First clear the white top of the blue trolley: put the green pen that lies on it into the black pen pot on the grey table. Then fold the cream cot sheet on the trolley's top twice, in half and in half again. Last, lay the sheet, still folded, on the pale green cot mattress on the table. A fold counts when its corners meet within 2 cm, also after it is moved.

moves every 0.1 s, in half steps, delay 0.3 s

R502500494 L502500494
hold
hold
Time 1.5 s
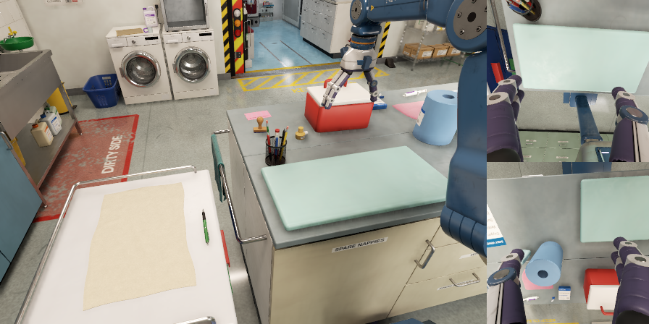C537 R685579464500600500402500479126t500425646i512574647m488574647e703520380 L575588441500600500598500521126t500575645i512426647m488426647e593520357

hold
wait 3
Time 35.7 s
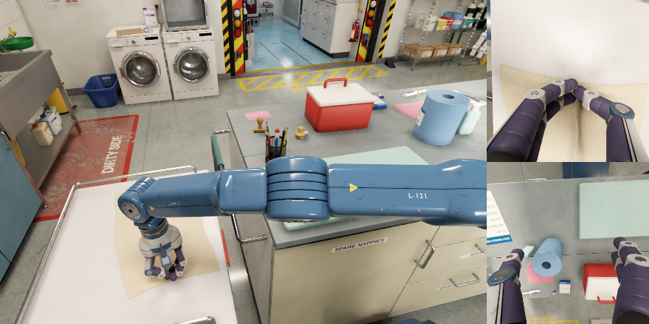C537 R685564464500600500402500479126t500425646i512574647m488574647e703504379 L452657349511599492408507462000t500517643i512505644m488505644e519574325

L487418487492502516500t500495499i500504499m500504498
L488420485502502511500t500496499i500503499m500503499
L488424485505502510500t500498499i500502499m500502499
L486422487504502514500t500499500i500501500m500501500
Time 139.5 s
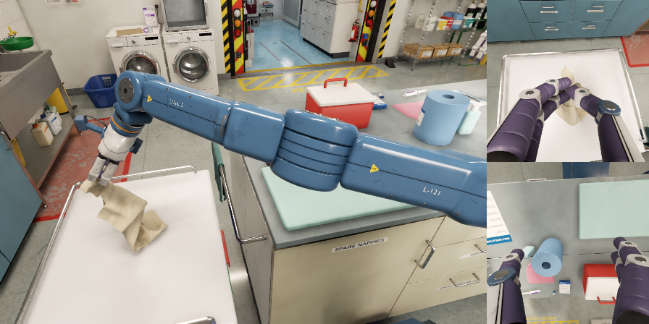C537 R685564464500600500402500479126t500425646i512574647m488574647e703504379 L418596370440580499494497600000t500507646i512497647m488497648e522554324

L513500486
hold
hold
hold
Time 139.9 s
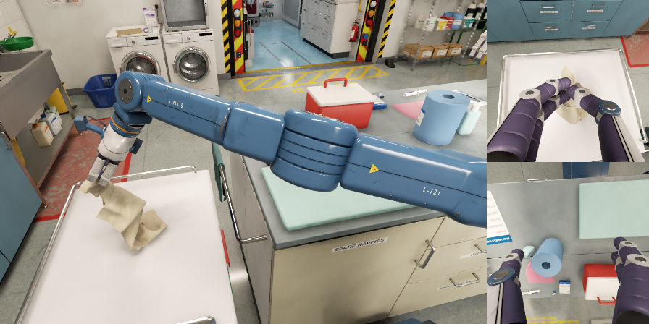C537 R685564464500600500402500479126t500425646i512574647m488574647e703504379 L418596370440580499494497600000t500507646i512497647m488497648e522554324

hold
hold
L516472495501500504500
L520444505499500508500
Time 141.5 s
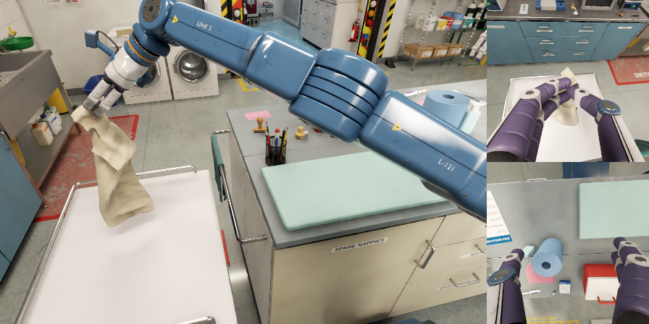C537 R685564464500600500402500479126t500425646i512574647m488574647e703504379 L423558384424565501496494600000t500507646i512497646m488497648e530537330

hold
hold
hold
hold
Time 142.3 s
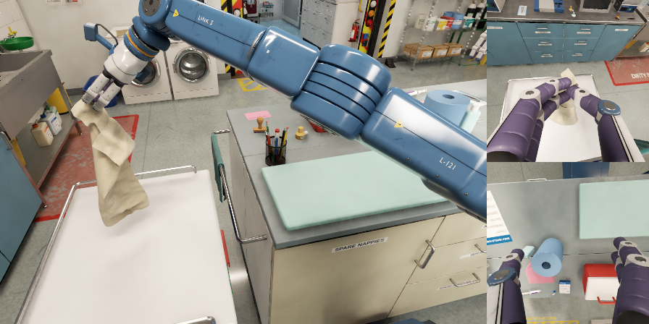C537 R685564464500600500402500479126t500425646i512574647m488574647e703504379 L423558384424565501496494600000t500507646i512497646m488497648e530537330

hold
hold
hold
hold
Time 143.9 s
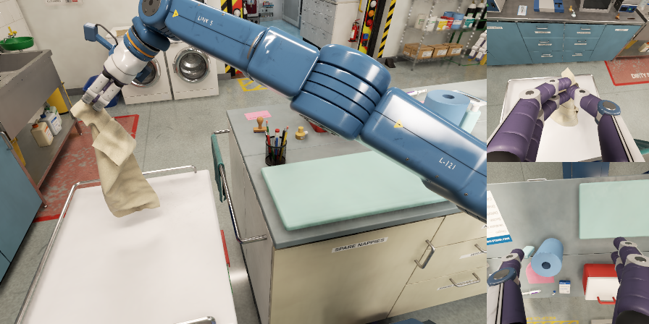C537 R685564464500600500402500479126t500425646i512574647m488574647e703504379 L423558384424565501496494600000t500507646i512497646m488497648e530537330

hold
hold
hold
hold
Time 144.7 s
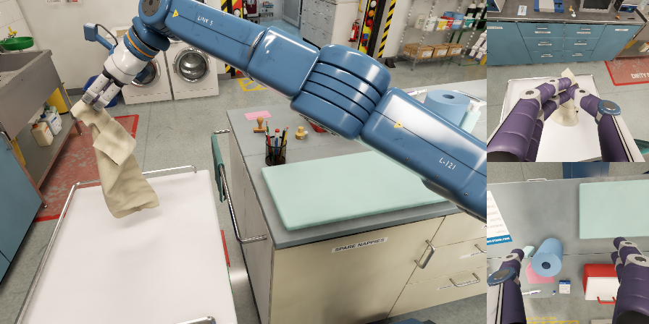C537 R685564464500600500402500479126t500425646i512574647m488574647e703504379 L423558384424565501496494600000t500507646i512497646m488497648e530537330

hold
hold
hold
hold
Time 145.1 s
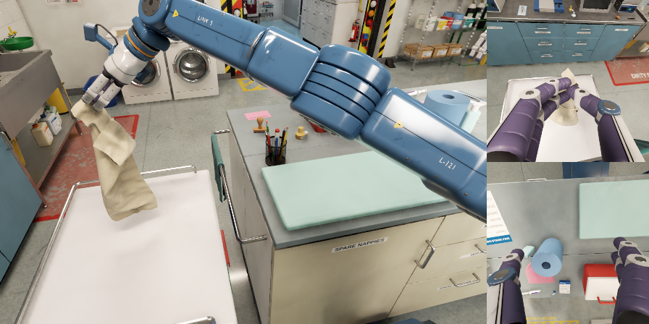C537 R685564464500600500402500479126t500425646i512574647m488574647e703504379 L423558384424565501496494600000t500507646i512497646m488497648e530537330

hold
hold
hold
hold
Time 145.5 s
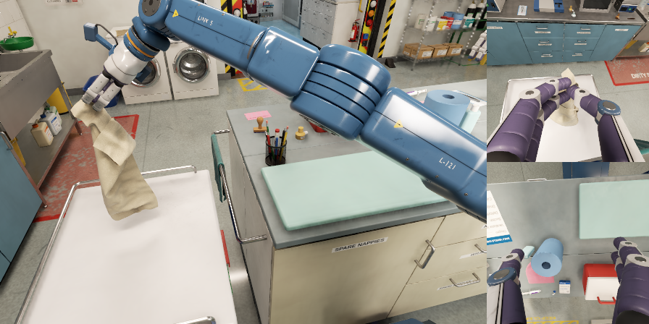C537 R685564464500600500402500479126t500425646i512574647m488574647e703504379 L423558384424565501496494600000t500507646i512497646m488497648e530537330

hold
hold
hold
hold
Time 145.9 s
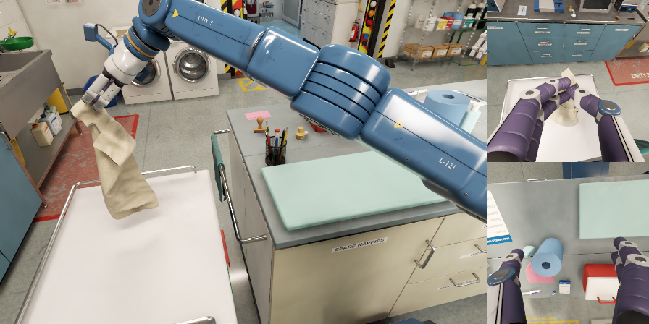C537 R685564464500600500402500479126t500425646i512574647m488574647e703504379 L423558384424565501496494600000t500507646i512497646m488497648e530537330

L509504511508506503500
L511504537515512507500
L510506550516514508500
L509504554516516508500
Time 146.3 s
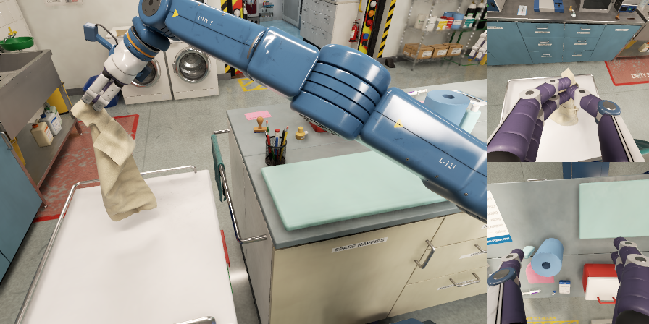C537 R685564464500600500402500479126t500425646i512574647m488574647e703504379 L423558384424565501496494600000t500507646i512497646m488497648e530537330

L510504558516516508500
L510504556515514507500
L511506554511514506500
L511510554510514508500
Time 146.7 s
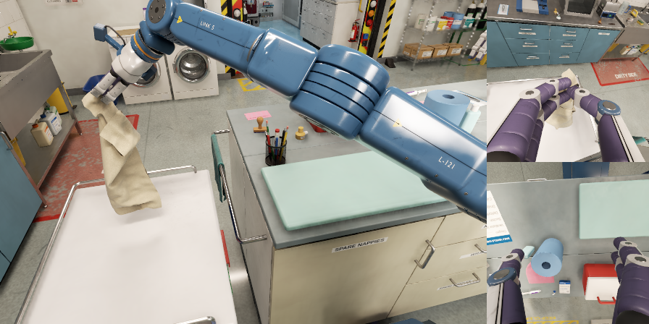C537 R685564464500600500402500479126t500425646i512574647m488574647e703504379 L422558396422560515507483598000t500507646i512497646m488497648e530537331

L511522548508512509500
L511538537506512508500
L512554515502510507500
L510564491496506505500
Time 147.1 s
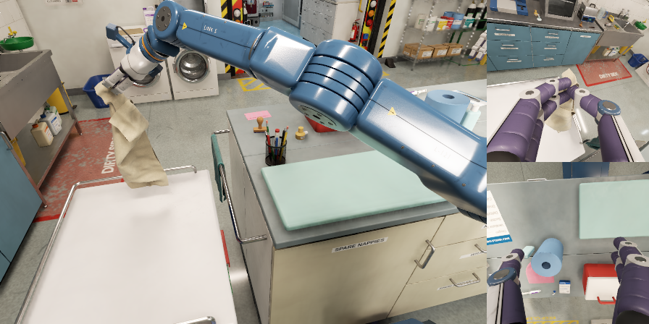C537 R685564464500600500402500479126t500425646i512574647m488574647e703504379 L422560413421553530519475595000t500507646i512497646m488497648e531538339

L507564468490500505500
L504558451487494508500
L502546437481490513500
L501536429474484514500
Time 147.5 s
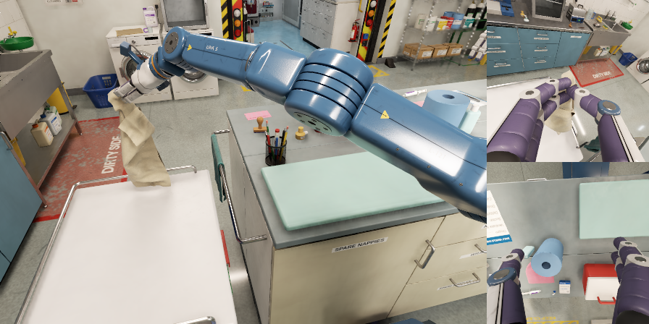C537 R685564464500600500402500479126t500425646i512574647m488574647e703504379 L422570419420550534526476594000t500507646i512497646m488497648e529541338

L498530425472482514500
L497528423473482510500
L497528423473482504500
L497526423473484497500
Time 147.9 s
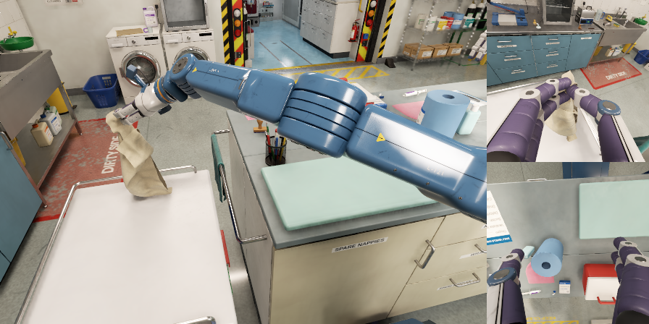C537 R685564464500600500402500479126t500425646i512574647m488574647e703504379 L421581409415547522521492597000t500507646i512497646m488497648e526546330

L497528421474484495500
L499528423477484494500
L499530423479486493500
L499530422479486495500
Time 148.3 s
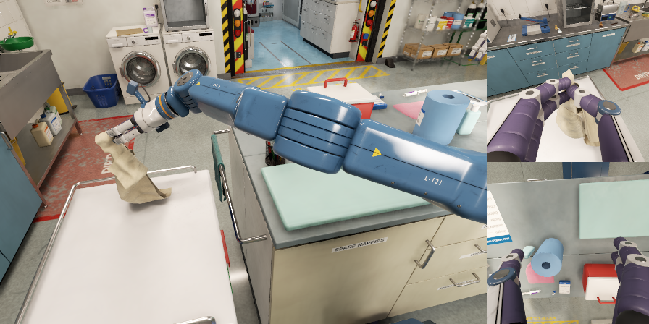C537 R685564464500600500402500479126t500425646i512574647m488574647e703504379 L420587396412547503509511599000t500507646i512497646m488497648e524550327

L499530422480488495500
L501530422482488496500
L502526425484490497500
L504520432488492498500
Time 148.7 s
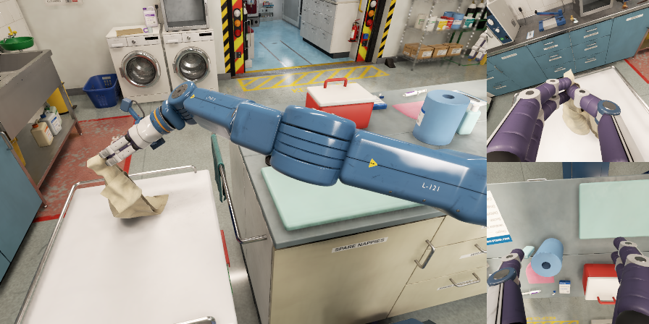C537 R685564464500600500402500479126t500425646i512574647m488574647e703504379 L418594383414549487501527596000t500507646i512497646m488497648e522554325

L507510449492494497500
hold
hold
hold
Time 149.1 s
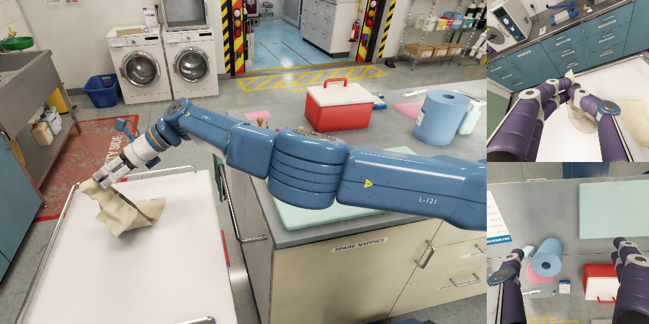C537 R685564464500600500402500479126t500425646i512574647m488574647e703504379 L417601371417550476495537593000t500507646i512497646m488497648e521561321

L509494480
hold
hold
hold
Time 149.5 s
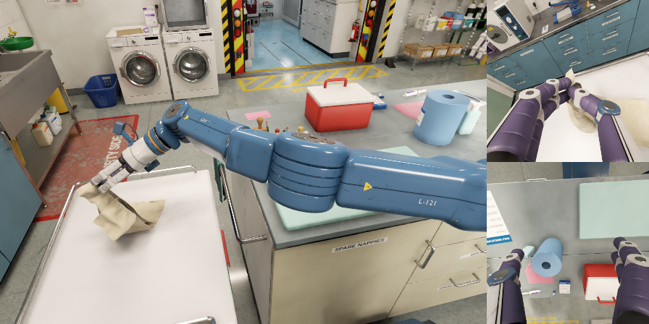C537 R685564464500600500402500479126t500425646i512574647m488574647e703504379 L417602370417550474494538592000t500507646i512497646m488497648e521561321

hold
hold
hold
hold
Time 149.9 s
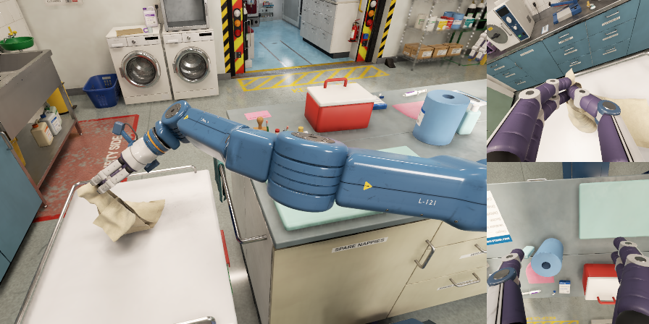C537 R685564464500600500402500479126t500425646i512574647m488574647e703504379 L417602370417550474494538592000t500507646i512497646m488497648e521561321

hold
hold
hold
hold
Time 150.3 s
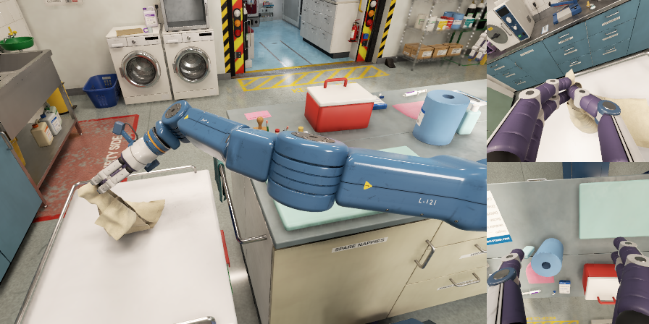C537 R685564464500600500402500479126t500425646i512574647m488574647e703504379 L417602370417550474494538592000t500507646i512497646m488497648e521561321

hold
hold
hold
hold
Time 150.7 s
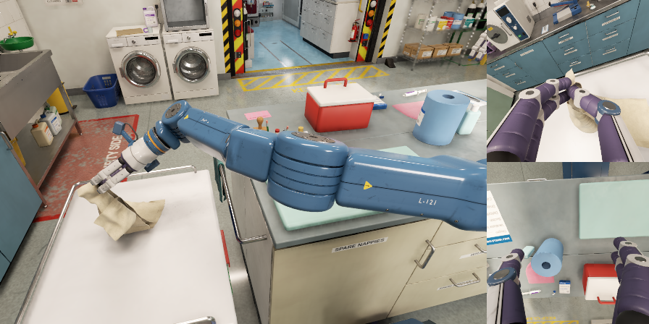C537 R685564464500600500402500479126t500425646i512574647m488574647e703504379 L417602370417550474494538592000t500507646i512497646m488497648e521561321

hold
hold
hold
hold
L512508464499496483500
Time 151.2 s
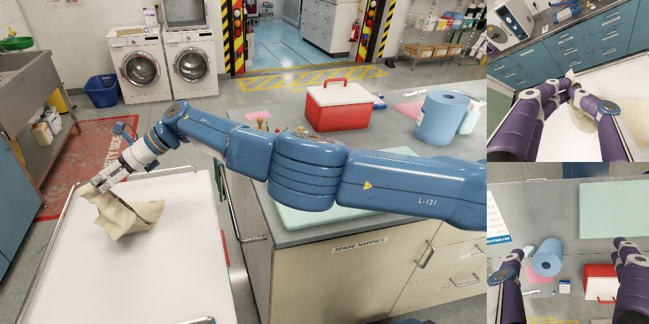C537 R685564464500600500402500479126t500425646i512574647m488574647e703504379 L417602370417550474494538592000t500507646i512497646m488497648e521561321

L517522449501492466500
L521530439505490460500
L524536434508490456500
L525540432509492461500
L527540433509492467500
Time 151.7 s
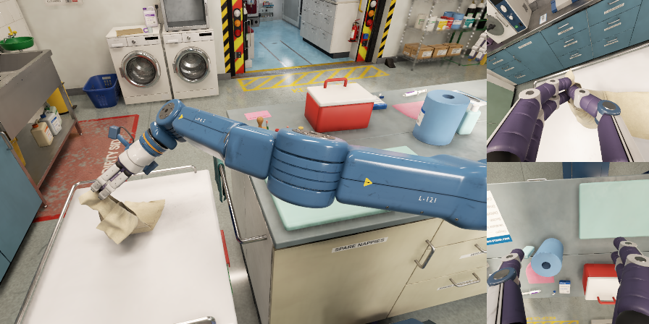C537 R685564464500600500402500479126t500425646i512574647m488574647e703504379 L418605367424559472496539592000t500507646i512497646m488497648e521560322

L529546434508492471500
L529546438504492476500
L533550441499490478500
L533548446495490484500t500483491
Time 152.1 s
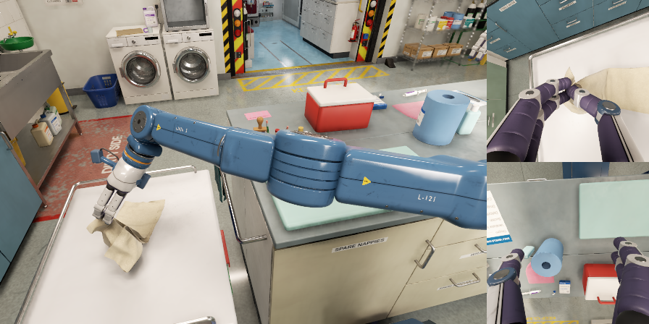C537 R685564464500600500402500479126t500425646i512574647m488574647e703504379 L421616355448581474501532595000t500506646i512497646m488498647e520562322

L535550446491490489500
L534550448489490490500
L534552448484490492500
L535550453482490496500
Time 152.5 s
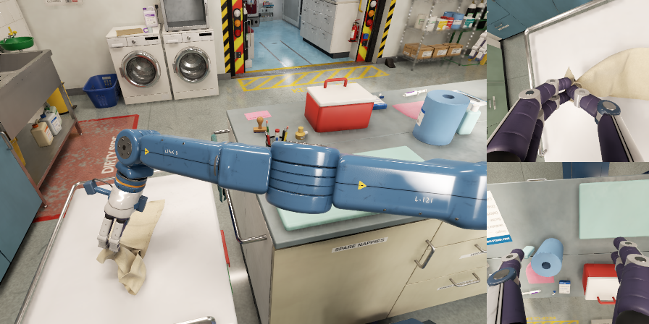C537 R685564464500600500402500479126t500425646i512574647m488574647e703504379 L425627347462587471500532595000t500506646i512497646m488498647e520565323

L536554455485490495500
L535554459489492494500
L534548463496494494500
L530538468501494492500
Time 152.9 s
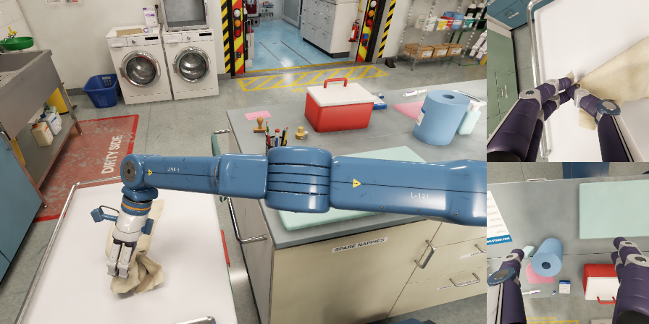C537 R685564464500600500402500479126t500425646i512574647m488574647e703504379 L430641337470585457494543590000t500506646i512497646m488498647e519570327

L523520476
hold
hold
hold
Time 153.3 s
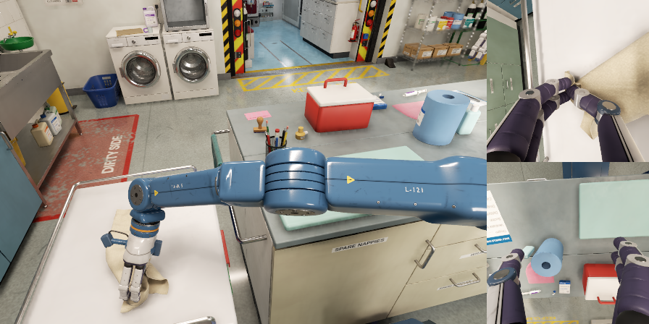C537 R685564464500600500402500479126t500425646i512574647m488574647e703504379 L434653332477585453493547588000t500506646i512497646m488498647e519574329

hold
hold
hold
hold
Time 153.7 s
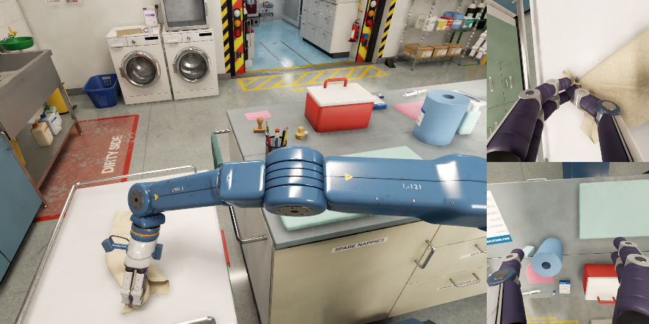C537 R685564464500600500402500479126t500425646i512574647m488574647e703504379 L434653332477585453493546588000t500506646i512497646m488498647e519574329

L513488492
hold
L514490490
hold
L500488487497502508500
L480484485494510519500
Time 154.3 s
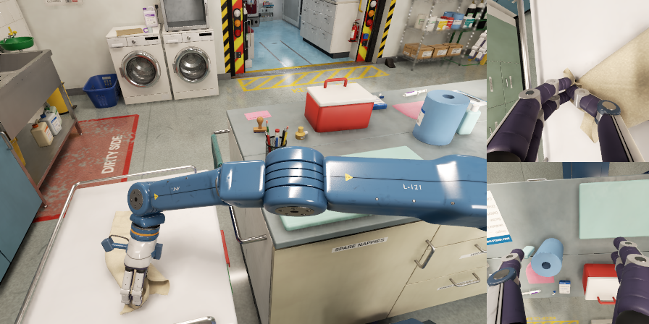C537 R685564464500600500402500479126t500425646i512574647m488574647e703504379 L434653332477585453493546588000t500506646i512497646m488498647e519574329

L462482483492518529500
L450480481493522533500
L446484479495522534500
L444492479496524537500
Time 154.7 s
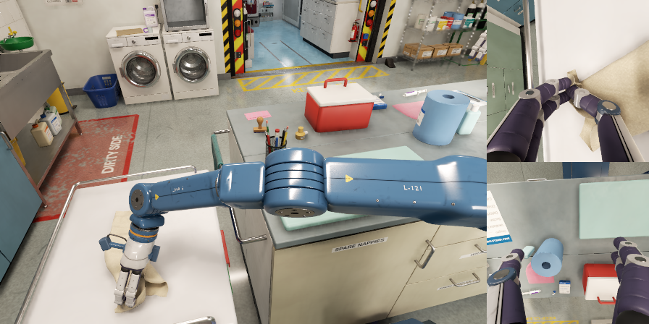C537 R685564464500600500402500479126t500425646i512574647m488574647e703504379 L427652330464580452493549587000t500506646i512497646m488498647e519574327

L445498481499524535500
L449502483504524533500
L466500488505518523500
L488496492502510511500
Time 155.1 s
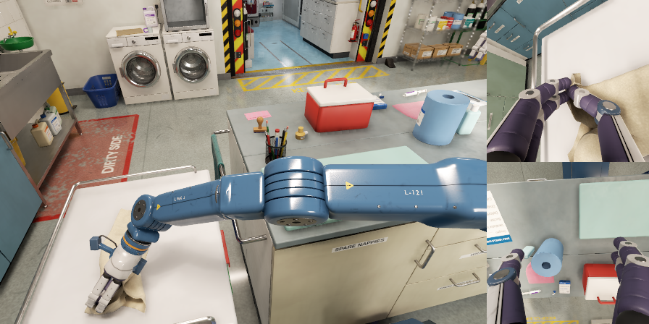C537 R685564464500600500402500479126t500425646i512574647m488574647e703504379 L414651328441568456495551586000t500506646i512497646m488498648e519576326

hold
hold
hold
hold
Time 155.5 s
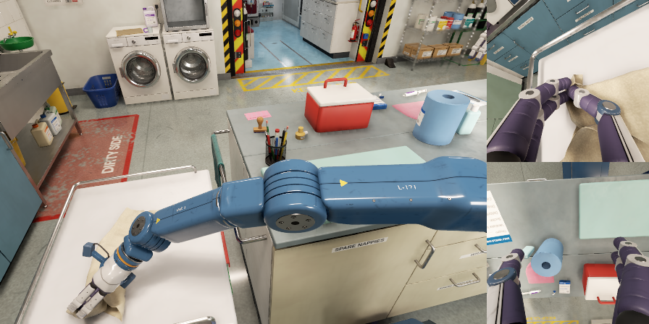C537 R685564464500600500402500479126t500425646i512574647m488574647e703504379 L406653327429560464497549587000t500506646i512497646m488498648e519580328

Lm500514493
Lt500494496i500501498m500503497
Lt500515500i500482501m500482500
Lt500525500i500473500m500473499
Lt500526501i500474501m500473500
Lt500522500i500478500m500477499
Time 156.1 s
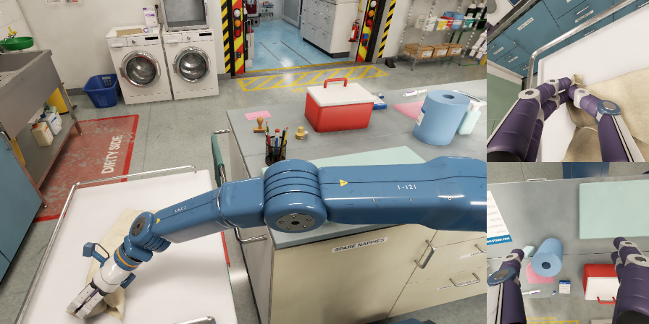C537 R685564464500600500402500479126t500425646i512574647m488574647e703504379 L406653327428560464497549587000t500506645i512496646m488497647e519580328

Lt500511500i500488500
Lm500493500
hold
Lt500501500
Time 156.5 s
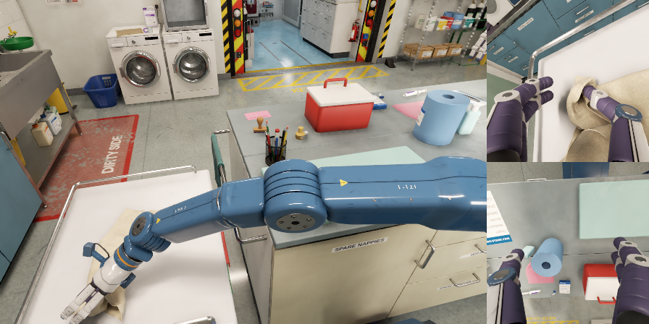C537 R685564464500600500402500479126t500425646i512574647m488574647e703504379 L406653327428560464497549587048t500534646i512468647m488468647e519580328

hold
L513490494
Lt500501500
L511488493
L511486493
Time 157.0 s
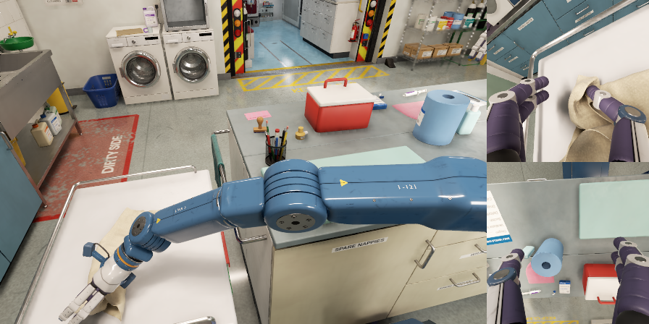C537 R685564464500600500402500479126t500425646i512574647m488574647e703504379 L406652327428560464497549587055t500537646i512465647m488464647e519580328

L512484496
L514480496
L519456500493496496500
L528430512489492490500
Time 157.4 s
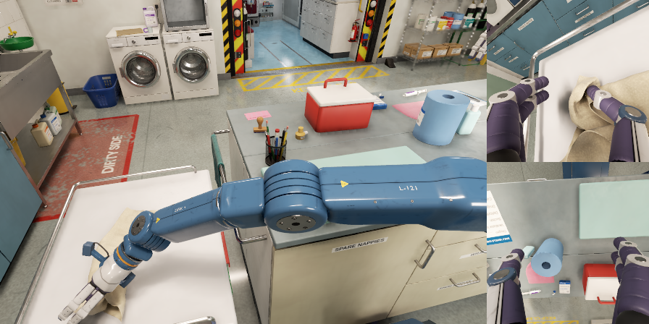C537 R685564464500600500402500479126t500425646i512574647m488574647e703504379 L406652327428560464497549587056t500537646i512464647m488464647e519580327

L535424539494494487500
L541432565503498486500
L542454582520504486500
L540478588534508482500
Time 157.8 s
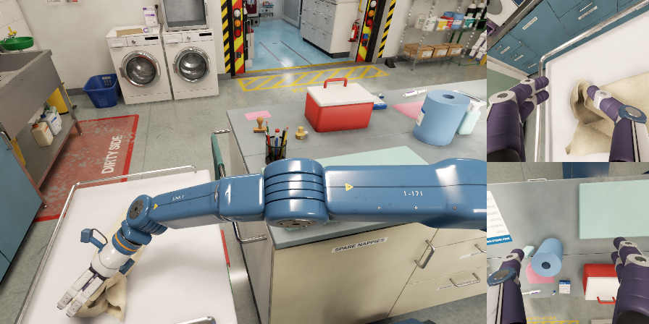C537 R685564464500600500402500479126t500425646i512574647m488574647e703504379 L408643330433562459497553585056t500537646i512464647m488464647e519576325

L538488587539510484500
L539488591538512488500
L539490591532510494500
L539492591525508500500
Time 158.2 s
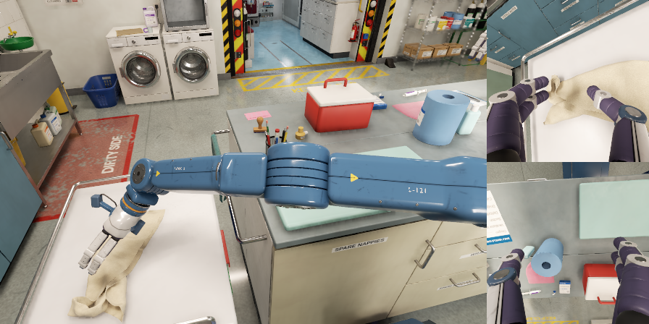C537 R685564464500600500402500479126t500425646i512574647m488574647e703504379 L414637353440577476507535594056t500537646i512464647m488464647e519568328

L541494592518506502500
L537492591514506503500
L534494575508504501500
L529494556
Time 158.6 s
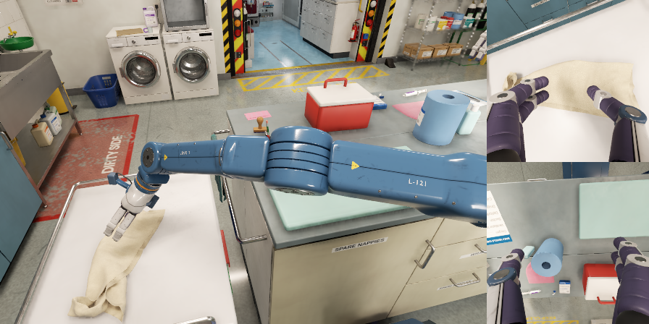C537 R685564464500600500402500479126t500425646i512574647m488574647e703504379 L419636374441580494513517598056t500537646i512464647m488464647e520565331

L521494526502500501500
L515494499
hold
hold
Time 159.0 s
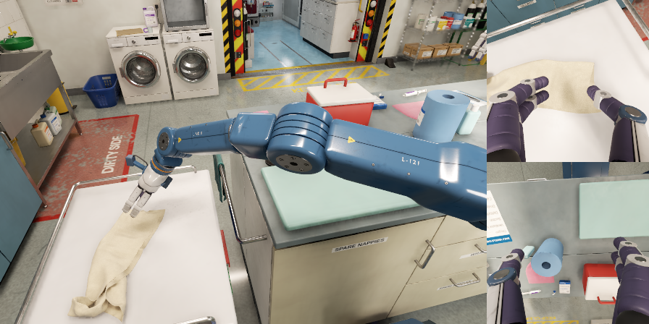C537 R685564464500600500402500479126t500425646i512574647m488574647e703504379 L423636391440580499515513598056t500537646i512464647m488464647e523563344

hold
hold
L507518479501502503500
L503546472503504505500
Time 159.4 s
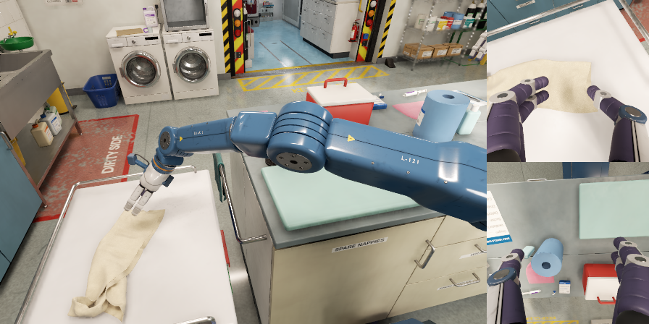C537 R685564464500600500402500479126t500425646i512574647m488574647e703504379 L423637392440580499515512598056t500537646i512464647m488464647e523563346

L501560466502504507500
L500558468500504506500
L503542478501502504500
L507526485501502504500
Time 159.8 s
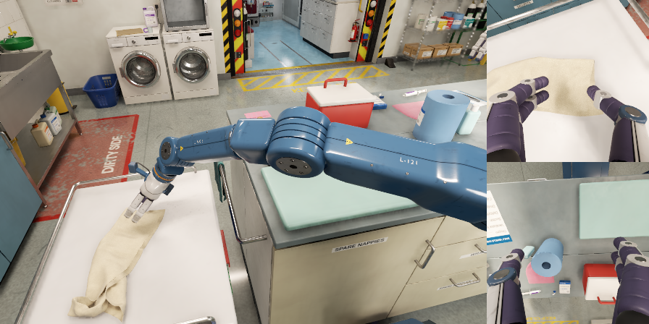C537 R685564464500600500402500479126t500425646i512574647m488574647e703504379 L422644390438579501517512598056t500537646i512464647m488464647e522565345

L510518489
L512514489499500497500
L522506484498502489500
L533496477498506480500
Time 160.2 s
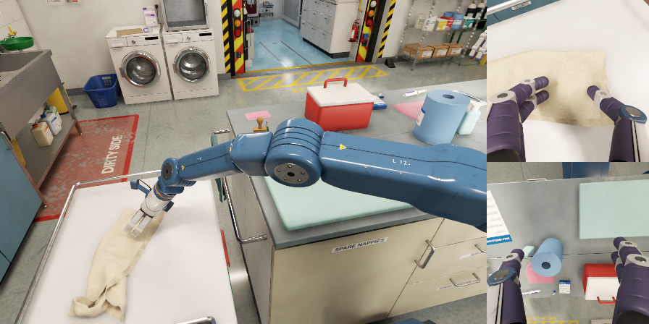C537 R685564464500600500402500479126t500425646i512574647m488574647e703504379 L420654388436577503519512597056t500537646i512464647m488464647e522572347

L542494470496508475500
L544494469496510473500
L544494471496510475500
L544494471496510475500
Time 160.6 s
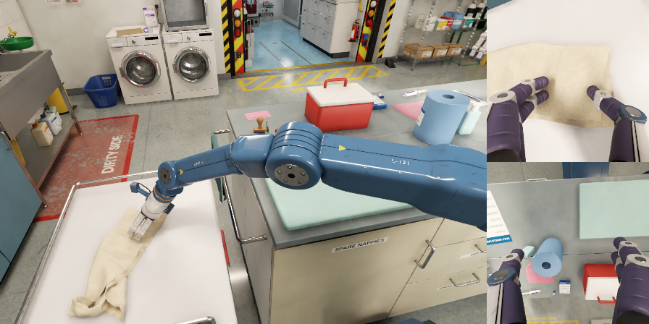C537 R685564464500600500402500479126t500425646i512574647m488574647e703504379 L423656387444583504523511597055t500537645i512464647m488464647e522574348

L544494471493512477500
L544494471493512478500
L544494471493510478500
L544496471494510479500
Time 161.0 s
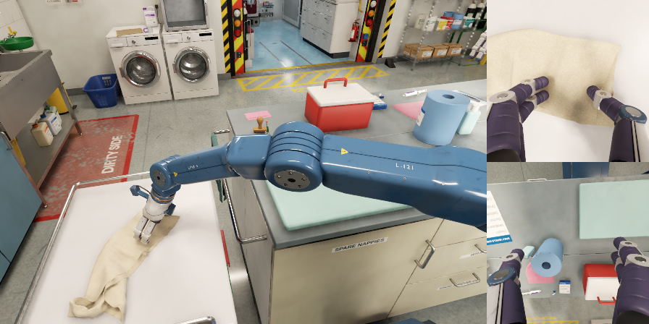C537 R685564464500600500402500479126t500425646i512574647m488574647e703504379 L430656383460592506532508594055t500537645i512464647m488464647e521571343

L544496471494510481500
L542494470493510483500
L531494477493506489500
hold
